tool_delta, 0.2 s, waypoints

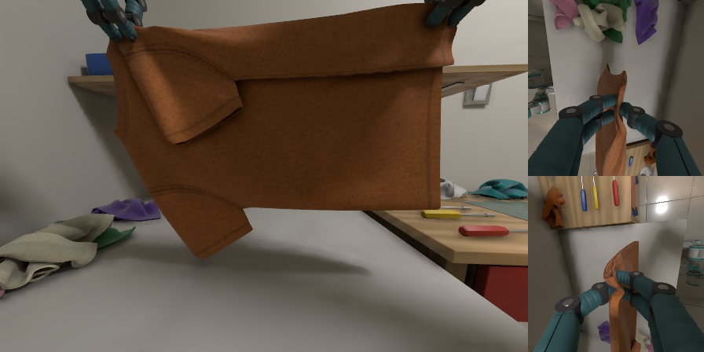R 223 -168 247, 0 94 33, -7 33 -94, 0, tips 0 -6 145, 12 6 145, -12 6 146. L -191 -164 267, 1 95 32, 5 -32 95, 1, tips 0 12 146, 12 -6 147, -12 -7 146. Base. Head 0 9. Camera 974, 0 15 99, 100 0 0

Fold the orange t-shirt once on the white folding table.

R500500487500500500501t500531478i500477487m500475485 L500500487500500500499t500466478i500528483m500525485 B500500500
